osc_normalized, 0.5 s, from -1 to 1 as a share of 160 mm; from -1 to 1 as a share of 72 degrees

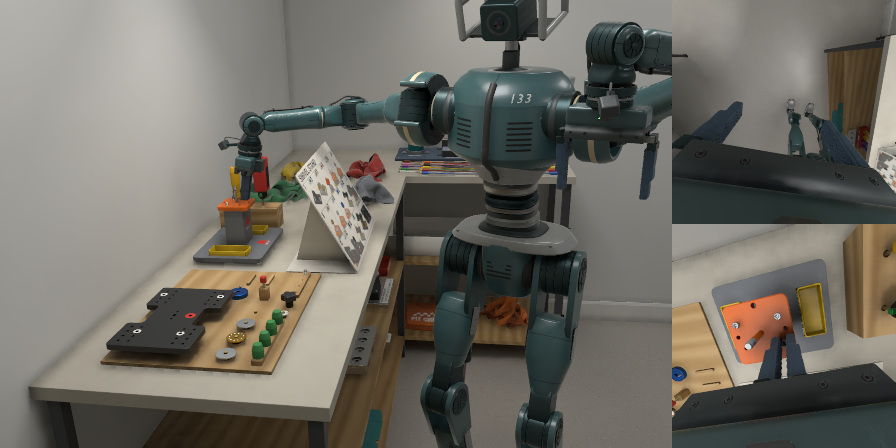R 172 -727 157, 10 -14 -99, -90 -44 -3, 8. L 476 325 392, 0 0 -100, 0 -100 0, 110. Base. Camera 1488 565 673, -76 -56 -32, -58 81 -4

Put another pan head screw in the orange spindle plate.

[0.001, -0.002, 0.003, 0.000, 0.001, -0.007, 0.58, 0.000, 0.000, 0.000, 0.000, 0.000, 0.000, -1.00, 0.000, 0.000, 0.000]
